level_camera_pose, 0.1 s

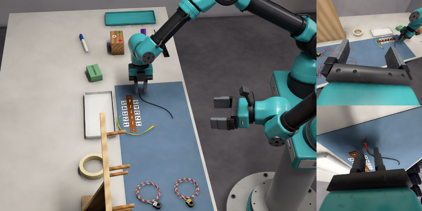R -22 1296 1370, 3 97 -23, 100 -1 9, 24. L 227 1064 1020, -96 21 17, 20 11 97, 94. Camera 2131, 3 71 70, 100 -4 0
R495824592503597477600499509024 L557766505404521517520511597094

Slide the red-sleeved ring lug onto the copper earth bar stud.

R494825593503597477600499509024
